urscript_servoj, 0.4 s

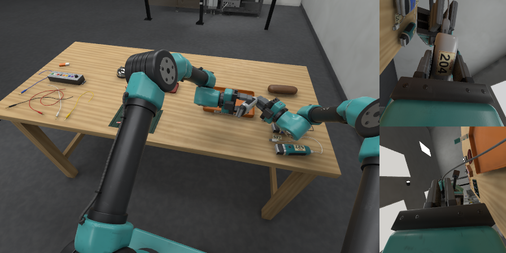R joints 7 60 79 103 64 132, 768 -78 131, 55 83 9, -13 20 -97, 12. L joints -3 61 73 79 73 151, 703 -31 154, 4 -100 1, 22 2 97, 46. Camera 44 23 718, 63 19 -76, 29 -96 0
servoj([0.1225, 1.0484, 1.3788, 1.8047, 1.1139, 2.3017]) # right
rq_move(223) # right
servoj([-0.0535, 1.0702, 1.2716, 1.3833, 1.2708, 2.6282]) # left
rq_move(129) # left

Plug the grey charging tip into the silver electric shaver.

servoj([0.1183, 1.0353, 1.4155, 1.8134, 1.1209, 2.2780]) # right
rq_move(255) # right
servoj([-0.0540, 1.0708, 1.2696, 1.3863, 1.2669, 2.6283]) # left
rq_move(172) # left
